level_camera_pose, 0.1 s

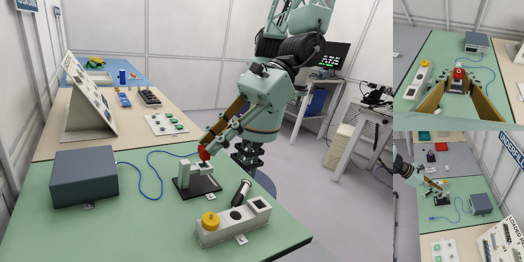R 66 257 488, -63 71 -30, -42 0 91, 30. Camera 394, 4 42 90, 99 -10 0
R516564372437571470458500591030

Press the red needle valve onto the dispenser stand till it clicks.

R517567372437571470457500590000
